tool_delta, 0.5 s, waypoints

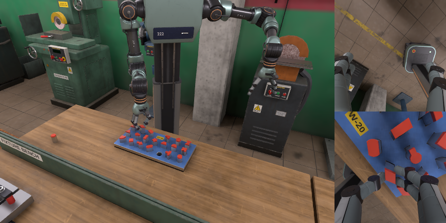R -132 665 914, -1 100 -1, -82 -2 -57, 12, tips 0 -15 145, 12 15 147, -12 14 146. L 534 540 1073, 0 100 0, -99 0 -16, 126, tips 0 75 145, 12 -74 147, -12 -74 147. Base. Camera 730, 0 53 85, 100 0 0

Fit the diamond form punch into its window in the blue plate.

R500500515500500500488t500511496i500491497m500493498 L500500500500500500500 B500500500
